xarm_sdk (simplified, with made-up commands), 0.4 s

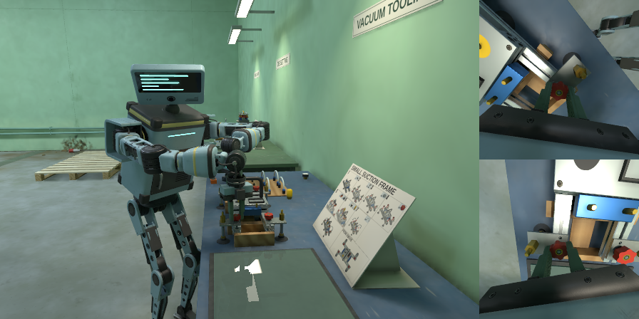R 644 -180 97, 0 -1 -100, 47 88 -1, 28. L 401 73 97, 0 0 -100, -96 27 0, 28. Base. Camera 1322 -985 529, -62 76 -20, 77 63 -1
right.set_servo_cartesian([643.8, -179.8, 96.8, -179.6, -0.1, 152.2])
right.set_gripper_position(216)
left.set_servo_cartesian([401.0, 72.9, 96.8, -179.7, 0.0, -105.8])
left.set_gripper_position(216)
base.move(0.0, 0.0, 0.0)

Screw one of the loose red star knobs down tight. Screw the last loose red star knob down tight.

right.set_servo_cartesian([642.9, -179.2, 96.8, -179.8, 0.5, 106.1])
right.set_gripper_position(0)
left.set_servo_cartesian([401.2, 72.8, 96.9, -180.3, 0.3, -157.9])
left.set_gripper_position(0)
base.move(-0.2, 0.2, 0.0)
